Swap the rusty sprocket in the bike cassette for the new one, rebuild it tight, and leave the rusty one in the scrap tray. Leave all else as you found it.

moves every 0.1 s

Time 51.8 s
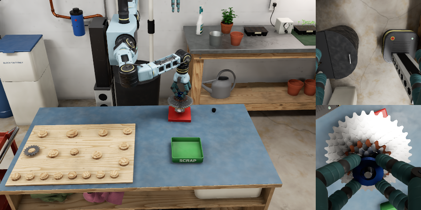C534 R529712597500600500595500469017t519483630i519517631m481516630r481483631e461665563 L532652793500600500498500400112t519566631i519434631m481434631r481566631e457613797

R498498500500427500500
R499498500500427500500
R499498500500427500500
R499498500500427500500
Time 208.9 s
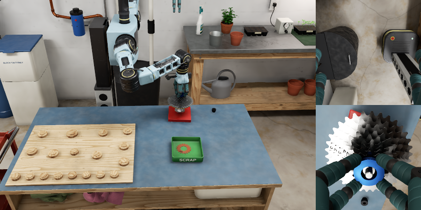C534 R529712596500600500485500599016t519484631i519517631m481518630r481484630e462671562 L534652791500600500497500400112t519566631i519434631m481434631r481566631e460613796

R499499500500572499500m500488496
R499499500500572500500
R499499500500573500500
R499499500500573500500
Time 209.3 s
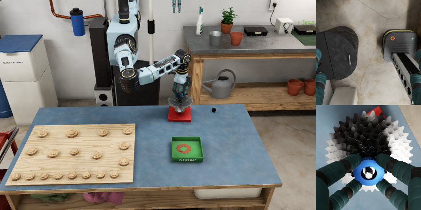C534 R529712597500600500565500576016t519484631i519517631m481518630r481484630e462671562 L534652791500600500497500400112t519566631i519434631m481434631r481566631e460613796

R499499500500573500500
R499499500500572499500
R500499500500572499500
R499499500500572500500
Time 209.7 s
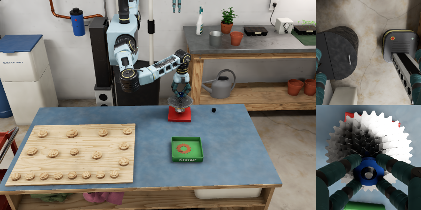C534 R529712597500600500600500501016t519484631i519517631m481518630r481484630e462671563 L534652791500600500497500400112t519566631i519434631m481434631r481566631e460613796

R499499499500572500500
R499499499500573500500
R499499499500573500500
R499499499500572499500
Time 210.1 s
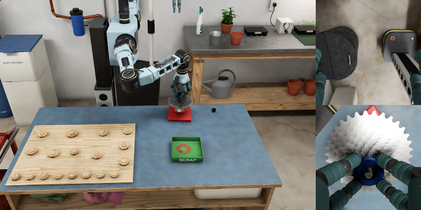C534 R529713597500600500566500425016t519484631i519517631m481518630r481483630e462672563 L534652791500600500497500400112t519566631i519434631m481434631r481566631e460613796

R499499499500572499500
R499499499500572500500
R499499499500573500500
R499499499500573500500
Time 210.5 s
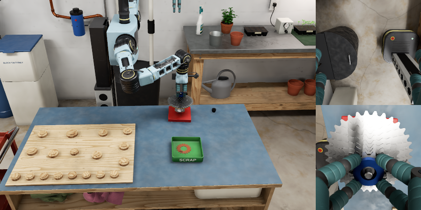C534 R529713597500600500487500401016t519484631i519516631m481517630r481483631e462673563 L534652791500600500497500400112t519566631i519434631m481434631r481566631e460613796

R499499500499572500500
R499499500500559500500
R499499500500537500500
hold
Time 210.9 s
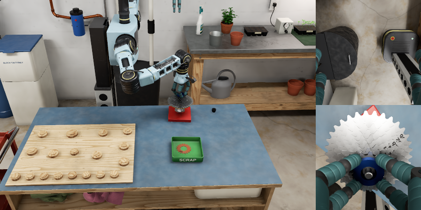C534 R529713597500600500431500427016t519484631i519517631m481518631r481483631e462673563 L534652791500600500497500400112t519566631i519434631m481434631r481566631e460613796

Rt500506498i500492497m500493497r500508497
hold
Rt500507498i500491497m500491497r500509497
Rt500508497i500489496m500489496r500510496
R498499499i500488496m500488496r500511496
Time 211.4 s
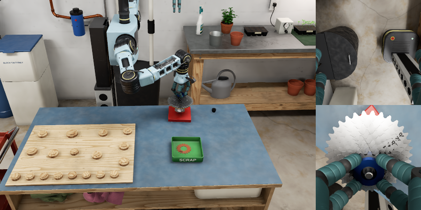C534 R529713597500600500430500429016t519484631i519517631m481518630r481484630e462674563 L534652791500600500497500400112t519566631i519434631m481434631r481566631e459613796

R498499499500497500500t500504499i500494498m500494498r500506498
R498499499500492500500t500499500i500501500m500501500r500499500
R498499500500476500500t500498500i500502500m500503500r500498500
R499499500500455500500t500496500i500504500m500505500r500496500
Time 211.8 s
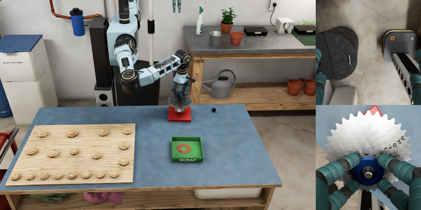C534 R529712597500600500443500418020t519482631i519519631m481520630r481481631e462673563 L534652791500600500497500400112t519566631i519434631m481434631r481566631e459613796

R499499500500438500500t499493500i500506500m500507500r500495500
R499499500500429500500t499493500r500495500
R499499500500426500500i500503500m500501500r500497500
R499500500500425500500t500499500r500499500
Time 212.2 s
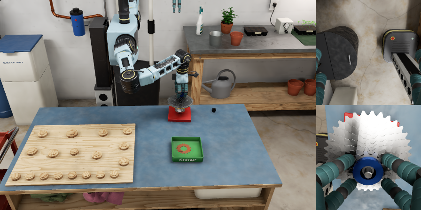C534 R529712597500600500521500402033t519475631i519524631m481525630r481476631e462673563 L534652791500600500497500400112t519566631i519434631m481434631r481566631e459613796

R499500500500425500500
R498500500500425500500m500500501
R498499500500425500500
R498499500500424500500
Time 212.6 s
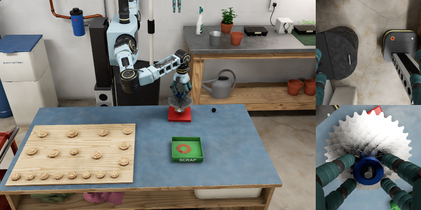C534 R529712597500600499589500455032t519476631i519524631m481524631r481476631e462672563 L534652791500600500497500400112t519566631i519434631m481434631r481566631e460613796

R499499500500424500500
R499499500500425500500
R499500500500425501500
R499500500500425501500
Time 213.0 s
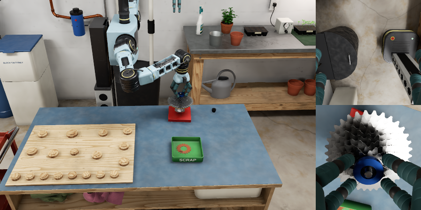C534 R529712597500600500591500541032t519476631i519524631m481525631r481476631e462671562 L534652791500600500497500400112t519566631i519434631m481434631r481566631e460613796

R499500500500425501500
R499499500500425500500
R499499500500425500500
R499499500500424500500
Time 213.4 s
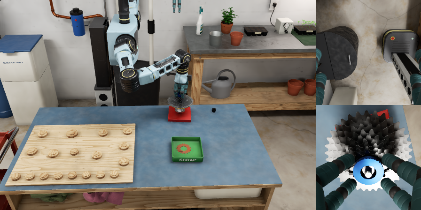C534 R529712597500600500525500597032t519476631i519524631m481525631r481476631e462671562 L534652791500600500497500400112t519566631i519434631m481434631r481566631e460613796

R499500500500424500500
R499500500500425500500
R499499500500425500500
R498499500500425500500
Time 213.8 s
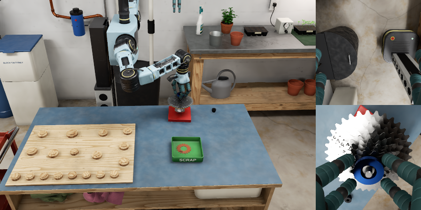C534 R529712597500600500440500580032t519476631i519524631m481525631r481476631e462671562 L534652791500600500497500400112t519566631i519434631m481434631r481566631e460613796

R498499500500425500500
R498500500500425500500
R499500500500438500500
R499500500500461500500
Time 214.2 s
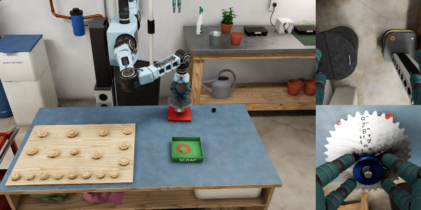C534 R529712597500600500401500512032t519476631i519524631m481525631r481476631e462670562 L534652791500600500497500400112t519566631i519434631m481434631r481566631e460613796

hold
hold
hold
hold
R499499499500503500500t500505500i500495500m500494500r500505500
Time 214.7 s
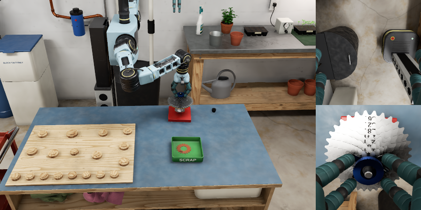C534 R529712597500600500400500504032t519476631i519524631m481525631r481476631e462671562 L534652791500600500497500400112t519566631i519434631m481434631r481566631e460613796

R499499499500505500500
R499499500500507500500t500505500i500495500m500494500r500505500
R499499500500509499500t500505500i500495500m500494500r500505500
R499499500500518499500t500505500i500495500m500499499r500505500
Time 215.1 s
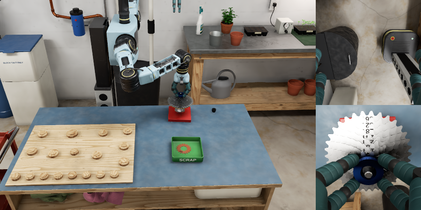C534 R529712597500600500401500511021t519482631i519519631m481519632r481481631e462670562 L534652791500600500497500400112t519566631i519434631m481434631r481566631e460613796

R499499500500530500500t500501500i500499500m500497499r500501500
R498500500500546500500t500503499i500495498m500491497r500505498
R498500500500559500500t500506497i500490496m500486495r500510496
R499500500500567500500m500488496r500509497
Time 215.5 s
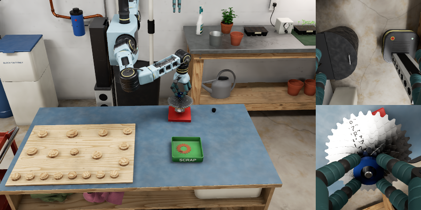C534 R529712597500600500416500555017t519483631i519517631m481518631r481483631e461670562 L534652791500600500497500400112t519566631i519434631m481434631r481566631e460613796

R499499500500571500500t500506498i500490497m500488496r500510497
R499499500500572500500t500507498i500489496m500487495r500511496
R499499500500573500500m500486495r500512496
R499499500500573500500
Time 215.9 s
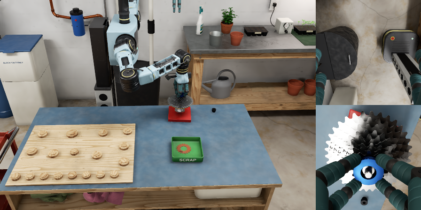C534 R529712597500600500485500599016t519484630i519517631m481517631r481483631e462671562 L534652791500600500497500400112t519566631i519434631m481434631r481566631e460613796

R499499500500573500500
R499499500500572500500
R499499499500572500500
R499499499500572500500
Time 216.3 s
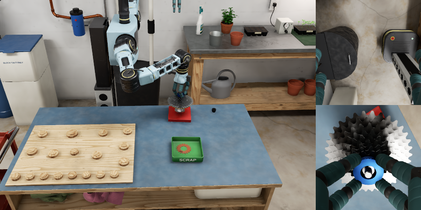C534 R529712597500600500565500576016t519484631i519517631m481517631r481483631e462672563 L534652791500600500497500400112t519566631i519434631m481434631r481566631e460613796

R499499499500572499500
R499499499500573499500
R499499499500573500500
R499499499500573500500
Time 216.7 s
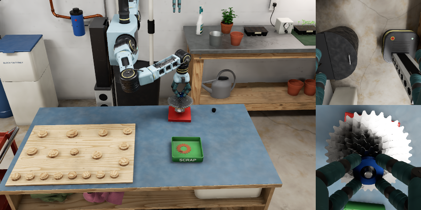C534 R529712597500600500600500501016t519484631i519517630m481517631r481483631e462672563 L534652791500600500497500400112t519566631i519434631m481434631r481566631e460613796

R499499499500572500500
R499499500500572499500
R499499500500572499500
R498499500500572500500
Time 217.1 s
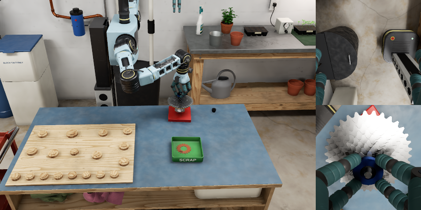C534 R529712597500600500566500425016t519484631i519516630m481517631r481483631e462672563 L534652791500600500497500400112t519566631i519434631m481434631r481566631e460613796

R498499500500572500500t499507497m500488496r500512495
R499499500500573500500
R499499500500573500500
R499499500500573500500
